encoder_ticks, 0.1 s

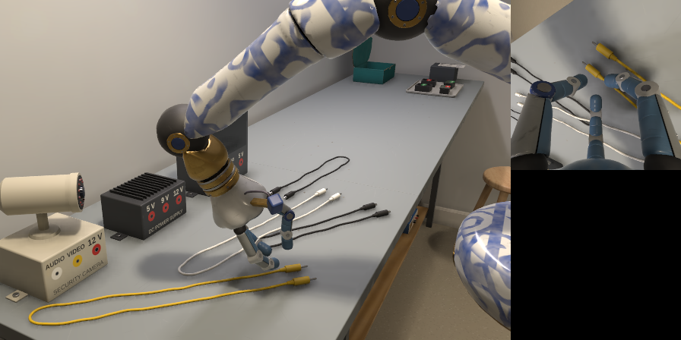R joints -33 61 -16 72 2 80 -23, 489 137 43, -39 -38 -84, 61 58 -54, 27, tips 0 -22 147, 19 11 146, -19 11 146. Torso joints 540. Base. Camera 187 771 455, 44 -82 -36, -88 -47 1
1674,2738,1864,2863,2070,2956,1782,27,0,-22,147,19,11,146,-19,11,146,540,0,0,2048

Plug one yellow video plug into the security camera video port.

1672,2744,1867,2887,2066,2924,1778,19,0,-16,147,15,9,146,-15,9,146,540,0,0,2048
